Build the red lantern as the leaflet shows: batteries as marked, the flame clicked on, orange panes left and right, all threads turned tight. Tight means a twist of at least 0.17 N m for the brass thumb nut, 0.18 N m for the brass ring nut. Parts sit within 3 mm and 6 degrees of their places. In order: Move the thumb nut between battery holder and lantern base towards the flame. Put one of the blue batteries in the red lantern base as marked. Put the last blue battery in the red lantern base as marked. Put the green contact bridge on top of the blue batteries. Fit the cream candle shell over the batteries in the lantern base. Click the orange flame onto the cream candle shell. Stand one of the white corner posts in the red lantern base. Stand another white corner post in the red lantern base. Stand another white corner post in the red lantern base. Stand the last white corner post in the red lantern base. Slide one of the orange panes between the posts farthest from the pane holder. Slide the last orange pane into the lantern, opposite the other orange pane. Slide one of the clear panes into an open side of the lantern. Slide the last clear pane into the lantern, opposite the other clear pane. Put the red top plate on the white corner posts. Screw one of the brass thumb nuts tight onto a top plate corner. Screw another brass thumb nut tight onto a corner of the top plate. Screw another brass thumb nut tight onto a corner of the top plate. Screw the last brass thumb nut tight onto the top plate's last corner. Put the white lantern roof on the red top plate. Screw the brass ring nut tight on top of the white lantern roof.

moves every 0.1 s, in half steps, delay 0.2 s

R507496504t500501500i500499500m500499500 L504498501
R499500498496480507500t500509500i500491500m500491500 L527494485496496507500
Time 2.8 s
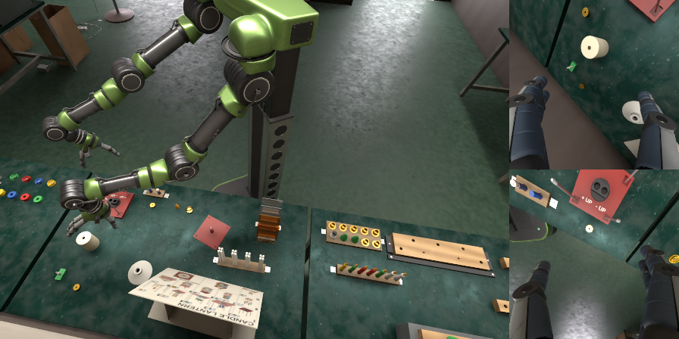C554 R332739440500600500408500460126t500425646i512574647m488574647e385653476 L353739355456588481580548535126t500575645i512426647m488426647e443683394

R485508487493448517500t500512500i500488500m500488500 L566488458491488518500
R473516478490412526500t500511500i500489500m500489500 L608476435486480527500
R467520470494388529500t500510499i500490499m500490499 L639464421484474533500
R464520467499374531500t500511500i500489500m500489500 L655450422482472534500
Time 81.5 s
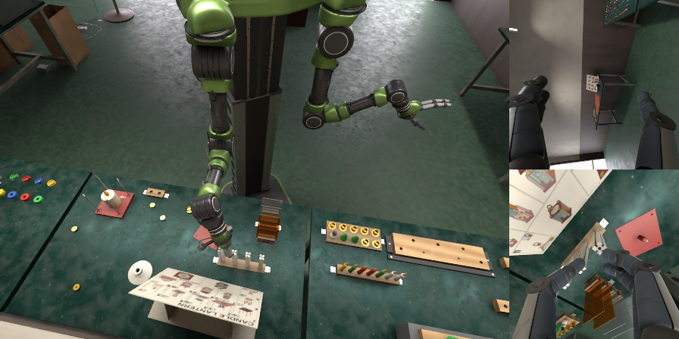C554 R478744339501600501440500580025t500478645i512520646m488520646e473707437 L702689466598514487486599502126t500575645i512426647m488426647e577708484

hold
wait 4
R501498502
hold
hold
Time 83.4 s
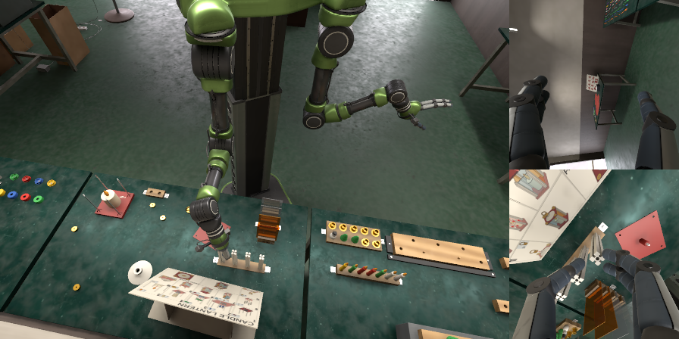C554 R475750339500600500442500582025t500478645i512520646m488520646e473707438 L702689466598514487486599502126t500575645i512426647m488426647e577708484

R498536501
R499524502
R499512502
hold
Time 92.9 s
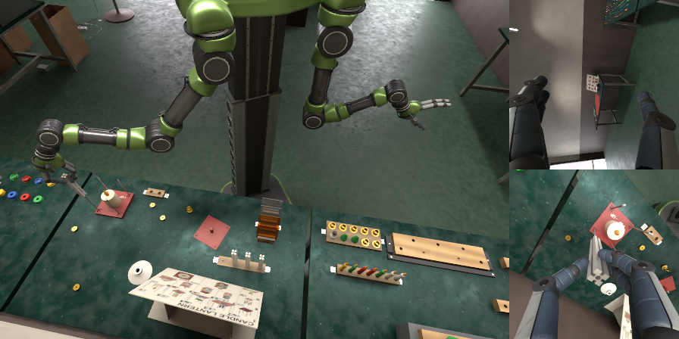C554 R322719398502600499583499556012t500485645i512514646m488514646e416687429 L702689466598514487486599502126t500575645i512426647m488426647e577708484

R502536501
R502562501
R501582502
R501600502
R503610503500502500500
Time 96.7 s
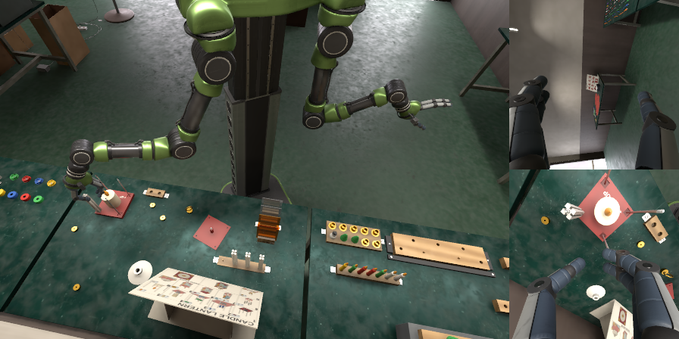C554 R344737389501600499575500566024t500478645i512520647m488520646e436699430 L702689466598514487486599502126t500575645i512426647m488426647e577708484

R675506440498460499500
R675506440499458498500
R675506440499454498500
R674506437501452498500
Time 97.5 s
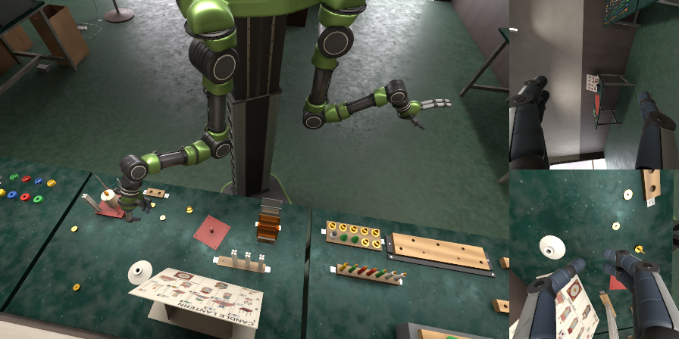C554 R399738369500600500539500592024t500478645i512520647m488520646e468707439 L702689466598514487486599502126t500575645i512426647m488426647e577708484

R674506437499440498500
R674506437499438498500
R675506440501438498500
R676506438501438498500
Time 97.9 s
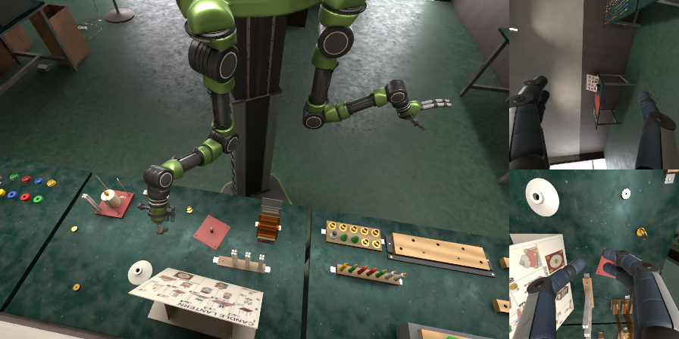C554 R426739359500600500510500599024t500478645i512520647m488520646e474707445 L702689466598514487486599502126t500575645i512426647m488426647e577708484

R676506438499438498500
R674506437499440498500
R671508439499442498500
R665508441499446498500
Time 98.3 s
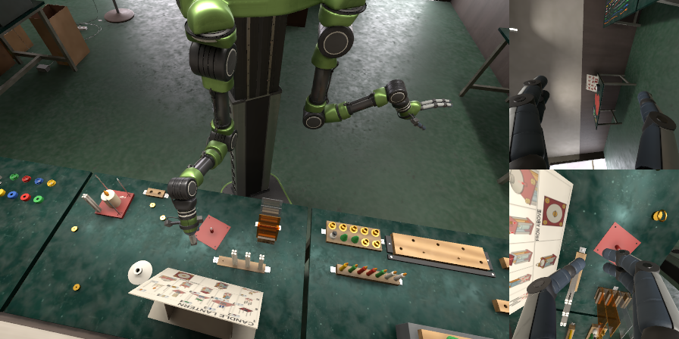C554 R453740350499600501477499597024t500478645i512520647m488520646e474707446 L702689466598514487486599502126t500575645i512426647m488426647e577708484

R644512447499454498500
R613520460499466498500
R576524474499478498500
R541518487
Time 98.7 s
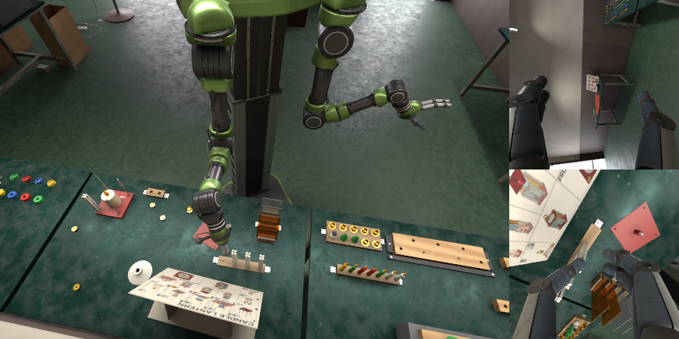C554 R479741340499600500449499586024t500478645i512520647m488520646e473707439 L702689466598514487486599502126t500575645i512426647m488426647e577708484

hold
hold
hold
hold
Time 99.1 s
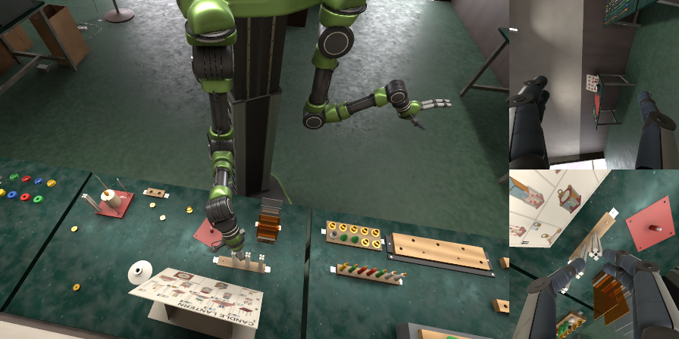C554 R489744337500600500441500581024t500478645i512520647m488520646e473707435 L702689466598514487486599502126t500575645i512426647m488426647e577708484

R500500500500500500500
hold
R499498502
hold
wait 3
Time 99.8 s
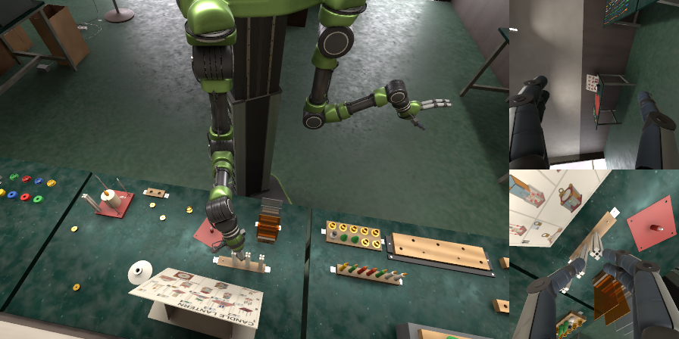C554 R489744337500600500441500581024t500478645i512520647m488520646e474707435 L702689466598514487486599502126t500575645i512426647m488426647e577708484

hold
R498500501
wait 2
R495514503
R493530502500502500500
R493544502
R496552501
R498552501
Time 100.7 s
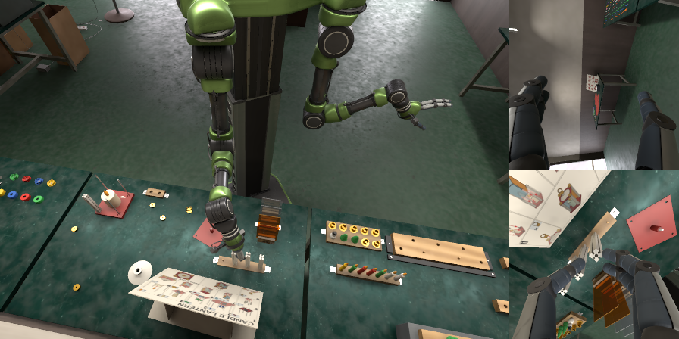C554 R489746337500600500441500581024t500478645i512520647m488520646e473707436 L702689466598514487486599502126t500575645i512426647m488426647e577708484

R499550502
R499542502
R499536502
R499524502
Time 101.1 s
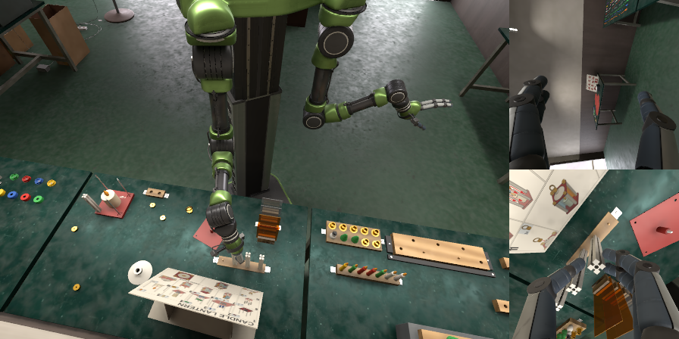C554 R488754337500600500442500581024t500478645i512520647m488520646e473707437 L702689466598514487486599502126t500575645i512426647m488426647e577708484

hold
hold
hold
hold
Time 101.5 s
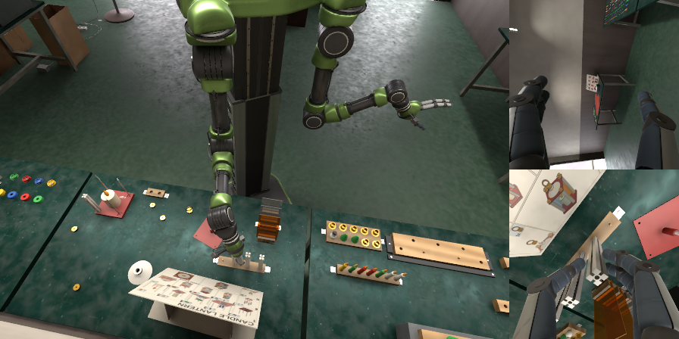C554 R488759337500600500442500581024t500478645i512520647m488520646e473707437 L702689466598514487486599502126t500575645i512426647m488426647e577708484

Rt500504500i500495499m500497500
Ri500494499m500496500
Rt500505500
Rt500505500i500495500m500496500
Rt500505500i500496500m500496500
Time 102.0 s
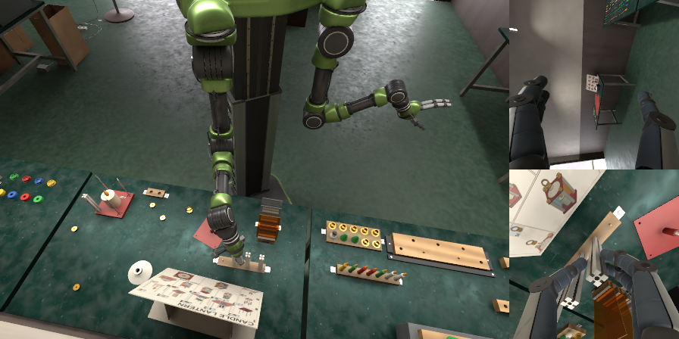C554 R488759337500600500442500581020t500481645i512517646m488518646e473707437 L702689466598514487486599502126t500575645i512426647m488426647e577708484

Rt500499500i500496500m500496500
Rt500502499i500499499m500499499
Rt500506497i500497498m500497498
Rt500510496i500496498m500496498
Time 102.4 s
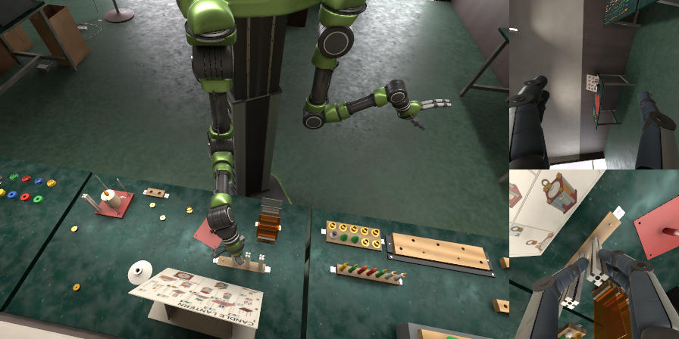C554 R488759337500600500442500581014t500484646i512514647m488516647e473707437 L702689466598514487486599502126t500575645i512426647m488426647e577707484

Ri500495498
R499496502m500495498
R499484502t500506498m500494498
R499468502
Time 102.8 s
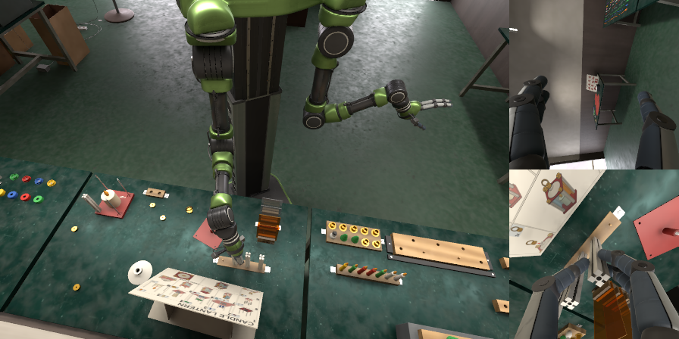C554 R488759337500600500442500581012t500485644i512514646m488515646e473707437 L702689466598514487486599502126t500575645i512426647m488426647e577708484

R498456501
R498450501
R498448501
R498448501
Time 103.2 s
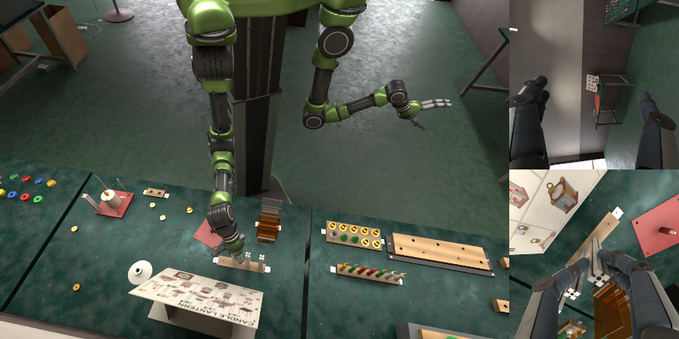C554 R488754337500600500442500581012t500485645i512514646m488515646e473707437 L702689466598514487486599502126t500575645i512426647m488426647e577708484

R488448507500504500500
R473448513500508500500
R438452526500518500500
R406458540502530501500
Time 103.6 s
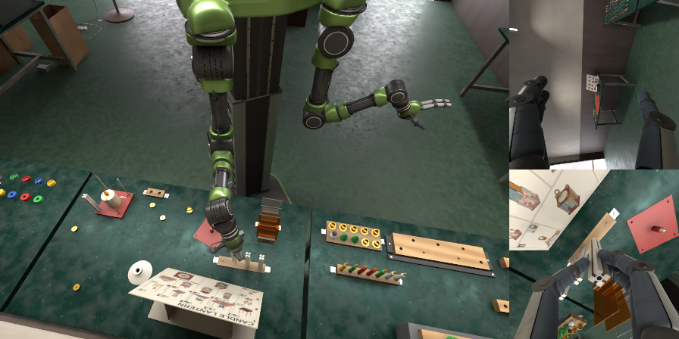C554 R488747337500600500442500582012t500485645i512514646m488515646e473707436 L702689466598514487486599502126t500575645i512426647m488426647e577708484

R373462553502542501500
R354462560500550500500
R346464564500554500500
R342464565500556500500
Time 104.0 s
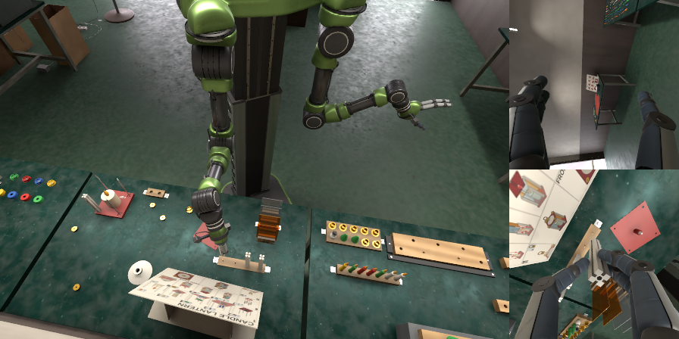C554 R476740342500600500454500589012t500485645i512514646m488515646e473707440 L702689466598514487486599502126t500575645i512426647m488426647e577708484

R342464567501558502500
R342464567501560502500
R340464567501560502500
R340464567501560502500
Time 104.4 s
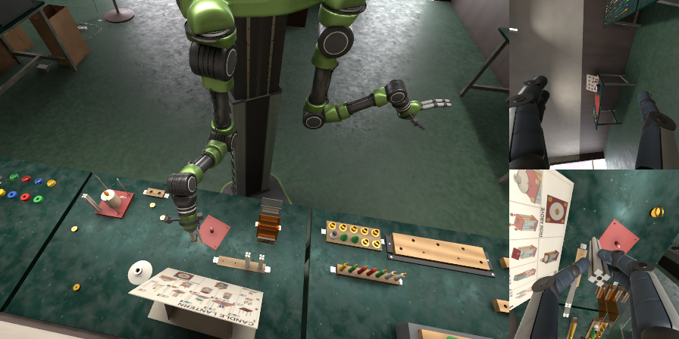C554 R448734353501600500486501599012t500485645i512514646m488515646e474707446 L702689466598514487486599502126t500575645i512426647m488426647e577708484

R340464567501560502500
R339464569502560501500
R337462568501558502500
R337462568501556502500
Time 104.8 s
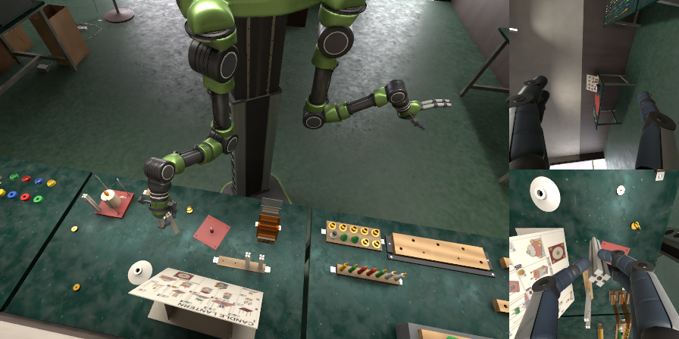C554 R423729363501600500519500598012t500485645i512514646m488515646e474708444 L702689466598514487486599502126t500575645i512426647m488426647e577708484

R340462567501554502500
R340464567500552500500
R340464567500548500500
R338464566501546502500
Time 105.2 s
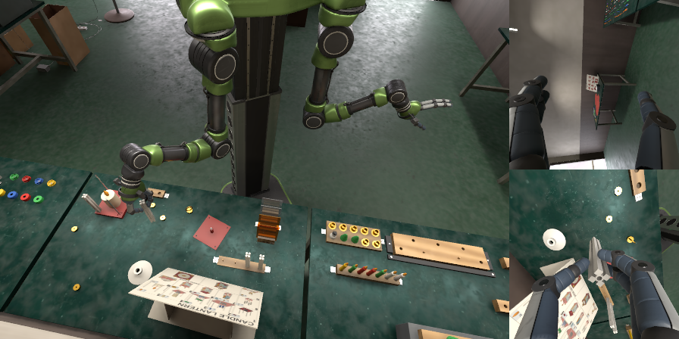C554 R401724372501600500544500590012t500485645i512514646m488515646e467707438 L702689466598514487486599502126t500575645i512426647m488426647e577708484

R337462568501544502500
R340462567501542502500
R346464564501538502500
R358468559499534502500
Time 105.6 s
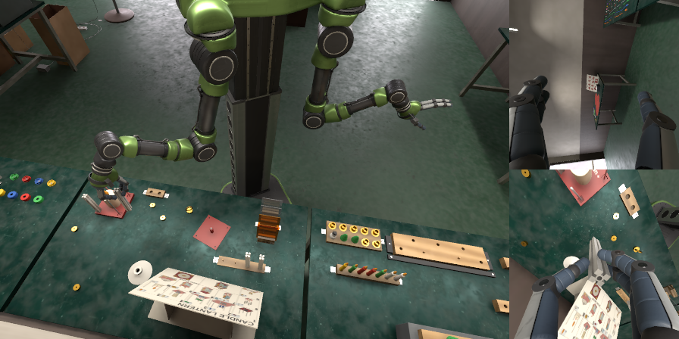C554 R373717383501600500568500574012t500485645i512514646m488515646e453705432 L702689466598514487486599502126t500575645i512426647m488426647e577708484

R384484550499526502500
R414498538499518502500
R450506523
hold
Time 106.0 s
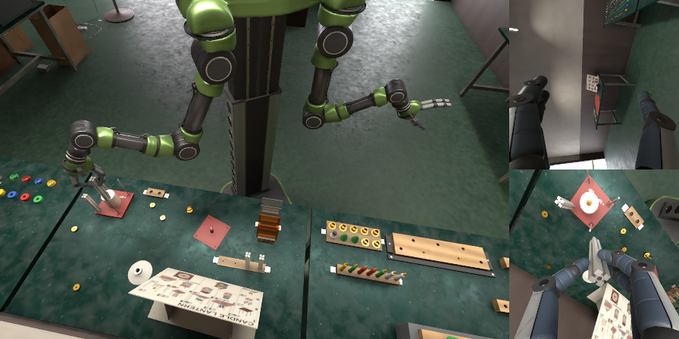C554 R353714391501600500579500561012t500485645i512514646m488515646e437699429 L702689466598514487486599502126t500575645i512426647m488426647e577708484

hold
hold
hold
hold
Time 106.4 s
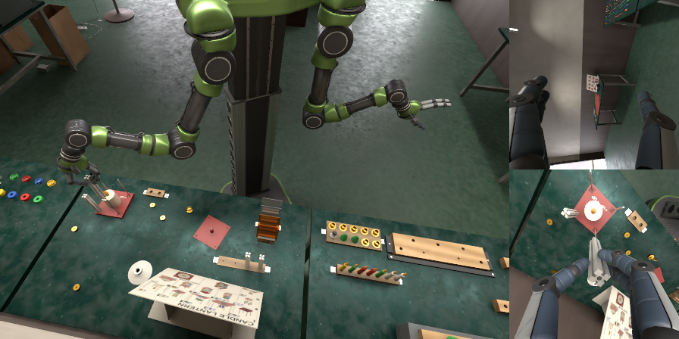C554 R347715393500600500581500558012t500485645i512514646m488515646e434698429 L702689466598514487486599502126t500575645i512426647m488426647e577708484

hold
hold
hold
R502498501
Ri500494498
hold
hold
hold
R501498502
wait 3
R501498502501502498500
R501500502503504497500
R499502502503508497500
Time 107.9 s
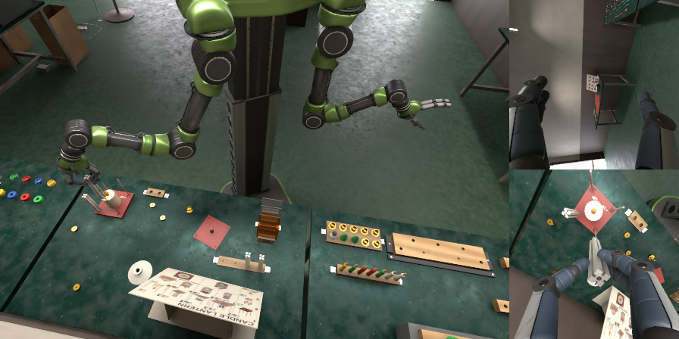C554 R347715393500600500581500558012t500485645i512513646m488515646e434698429 L702689466598514487486599502126t500575645i512426647m488426647e577708484

R499504502505510495500
R499506502
R502508501503506497500
R502510501
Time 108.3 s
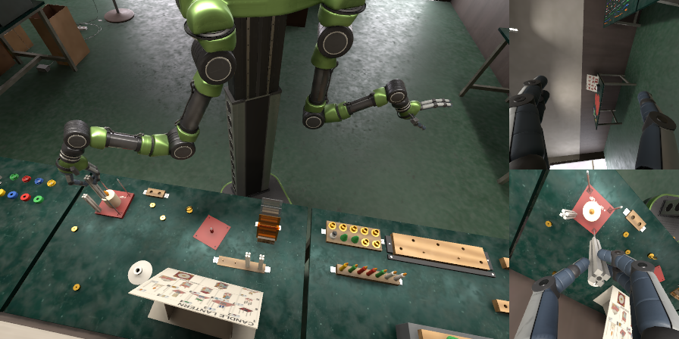C554 R347715393501600501583498556012t500485645i512513646m488515646e433697429 L702689466598514487486599502126t500575645i512426647m488426647e577708484

R502510501
R501510502
R501510502
R501510502
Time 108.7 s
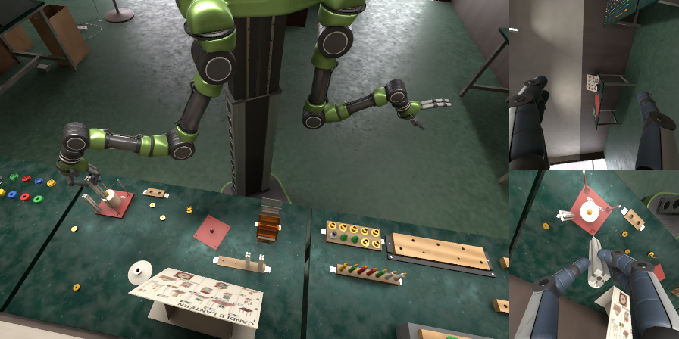C554 R347717393503600503585496553012t500485645i512513646m488515646e433697428 L702689466598514487486599502126t500575645i512426647m488426647e577708484

R501510502
R501508502
hold
hold
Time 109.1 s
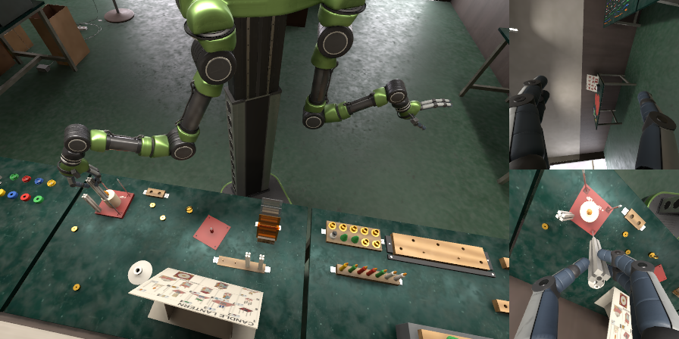C554 R347718393503600502585496553012t500485645i512513646m488515646e434698429 L702689466598514487486599502126t500575645i512426647m488426647e577708484

hold
R500518500
R500538500
R500564500
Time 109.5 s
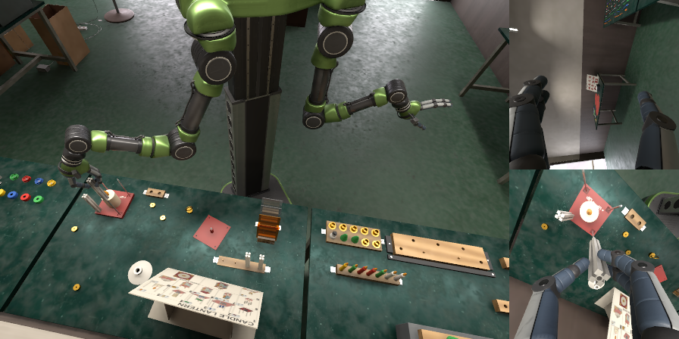C554 R347719393503600502585496553012t500485645i512513646m488515646e434698429 L702689466598514487486599502126t500575645i512426647m488426647e577708484

R501582502
R501600502
R501610502
R501614502
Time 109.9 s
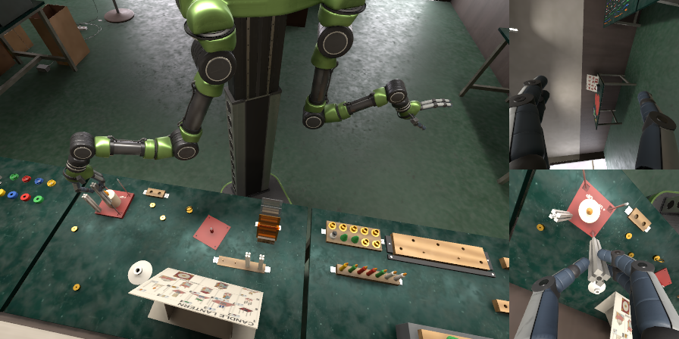C554 R347729393504600503585496553012t500485645i512513646m488515646e436699429 L702689466598514487486599502126t500575645i512426647m488426647e577708484

R501612502
R501598502
R503582503t500505499
R503562503
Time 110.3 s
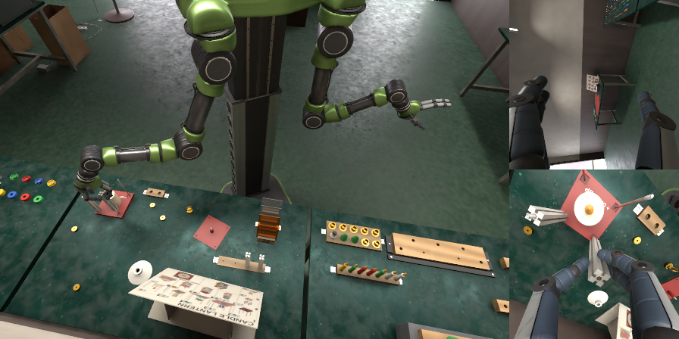C554 R347747393504600503585495553012t500485645i512513646m488515646e440701431 L702689466598514487486599502126t500575645i512426647m488426647e577708484

R501546502
R501528502
hold
hold
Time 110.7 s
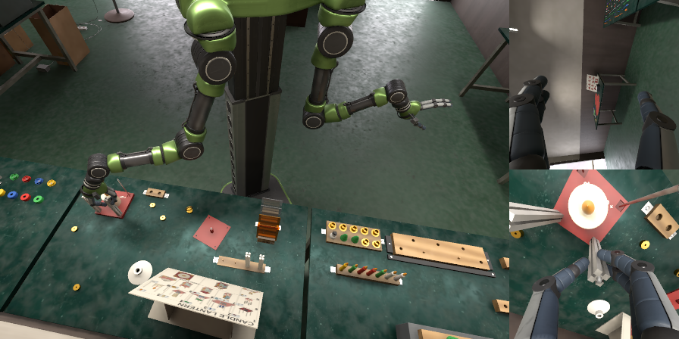C554 R347758393504600503585496553012t500485645i512513646m488515646e441701431 L702689466598514487486599502126t500575645i512426647m488426647e577708484

R502502501
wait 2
Rt500503499i500497499m500497499
Rt500499500i500500501m500500501
Rt500498500i500502500m500502500
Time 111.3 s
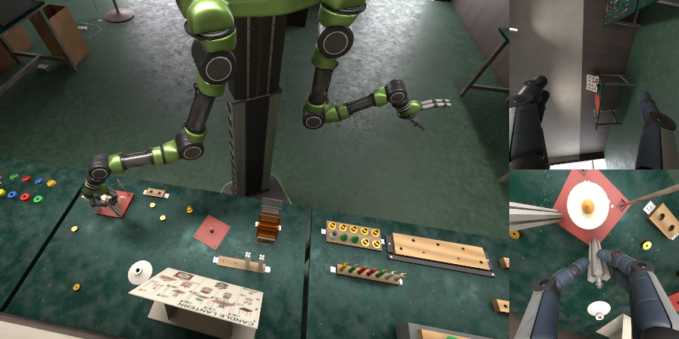C554 R347758393503600502585496553012t500485645i512513646m488515646e441701431 L702689466598514487486599502126t500575645i512426647m488426647e577707484

Rt500497500i500503500m500503500
Rt500496500i500504500m500504500
hold
Ri500504500m500502500
hold
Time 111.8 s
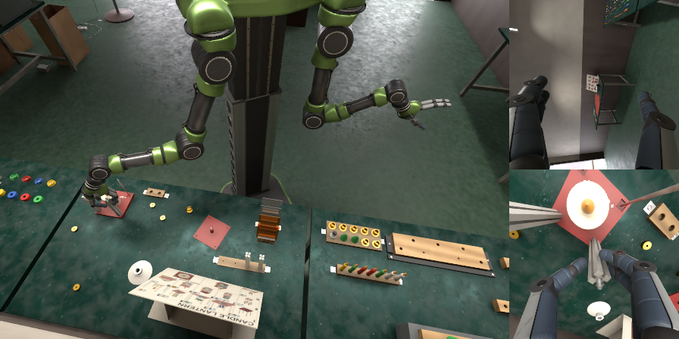C554 R347759393503600502585496553019t500481645i512516646m488518646e441701431 L702689466598514487486599502126t500575645i512426647m488426647e577708484

R499490502t500499500i500503500m500501500
R499476502
R499462502
R499452502
R509444498500494500500
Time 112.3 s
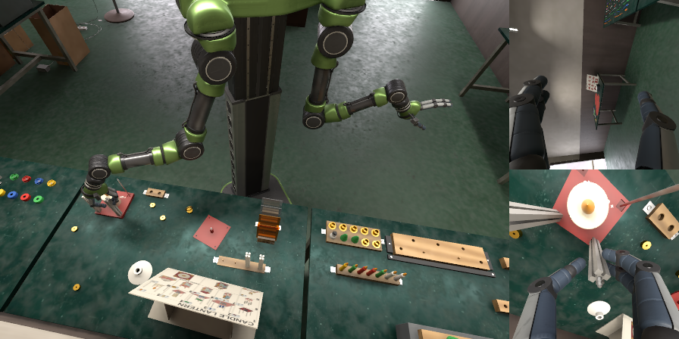C554 R347758393503600502585496553023t500479645i512520646m488520646e441701431 L702689466598514487486599502126t500575645i512426647m488426647e577708484

R521436493500484500500
R546434484498458499500
R576442474497424497500
R600456464497392497500
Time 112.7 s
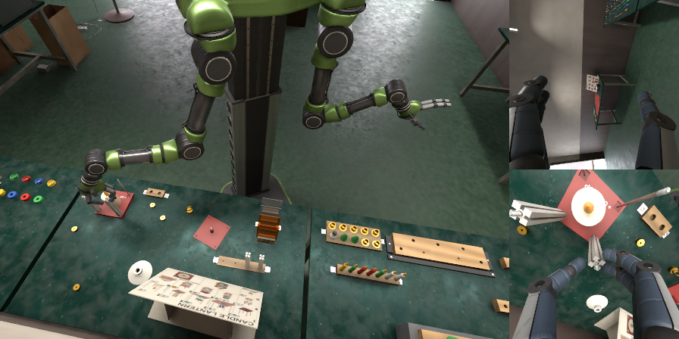C554 R348750393503600503583496555024t500479645i512520646m488520646e441701431 L702689466598514487486599502126t500575645i512426647m488426647e577708484

R614474458497374497500
R619484455495366496500
R619494455495364496500
R619498455493362496500
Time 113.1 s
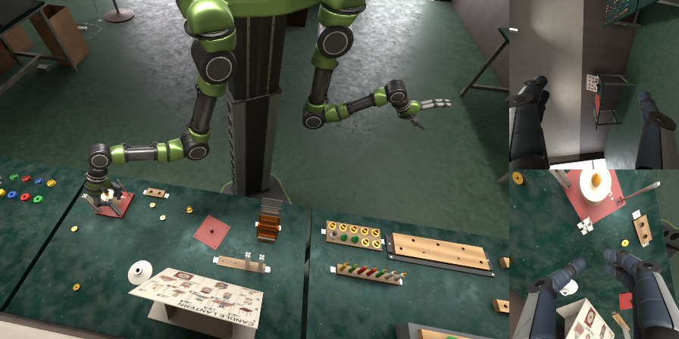C554 R361742388503600503548496588024t500479645i512520646m488520646e447703433 L702689466598514487486599502126t500575645i512426647m488426647e577708484

R616500456493362496500
R614500458492364506500
R611500461486370521500
R608500464477376537500
